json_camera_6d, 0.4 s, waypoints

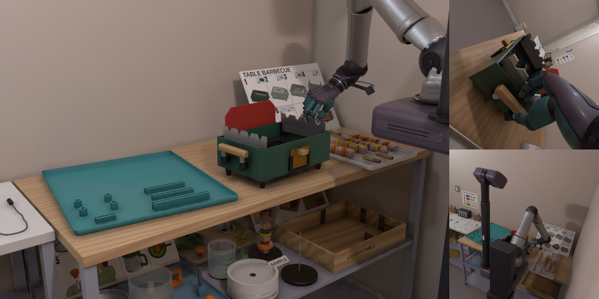R 292 -92 1631, -37 84 39, -69 3 -72, 28, tips 15 25 124, 24 69 125, 6 69 125, -10 40 66, -22 40 59. Base. Camera 520, -1 -96 -29
{"arm": {"position": [0.292, -0.092, 1.631], "rotation": [0.619, 0.541, -0.569, -0.691, 0.031, -0.723], "gripper": 0.028, "thumb": [0.015, 0.025, 0.124], "index": [0.024, 0.069, 0.125], "middle": [0.006, 0.069, 0.125], "ring": [-0.010, 0.040, 0.066], "little": [-0.022, 0.040, 0.059]}, "base": [0.000, 0.000, 0.000]}

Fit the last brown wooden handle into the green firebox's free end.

{"arm": {"position": [0.295, -0.091, 1.647], "rotation": [0.626, 0.463, -0.628, -0.694, -0.036, -0.719], "gripper": 0.033, "thumb": [0.015, 0.025, 0.124], "index": [0.025, 0.077, 0.126], "middle": [0.006, 0.069, 0.126], "ring": [-0.010, 0.040, 0.066], "little": [-0.021, 0.039, 0.060]}, "base": [0.000, 0.000, 0.000]}
